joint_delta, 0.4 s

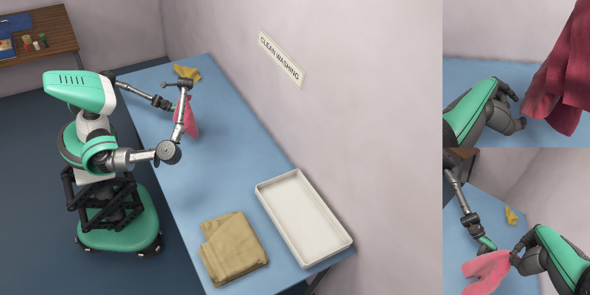R joints 111 30 -71 86 107 -71 -11, 524 23 1143, 5 13 -99, 32 94 14, 0, tips 16 39 123, 17 53 124, 7 45 63, -10 43 56, -22 42 51. L joints 57 59 -68 113 27 -24 97, 557 79 862, 19 -74 -65, -98 -11 -16, 22, tips 15 -21 124, 15 -72 125, 7 -44 74, -10 -41 66, -22 -39 59. Torso joints 205. Base. Camera 124 -1248 2320, 28 57 -77, 91 -42 2

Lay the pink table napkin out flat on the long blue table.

Rt504530485i506470483m500500500r500500500l501499500 L489479505488481495506500t500500500r500500500l501500499 B500500500
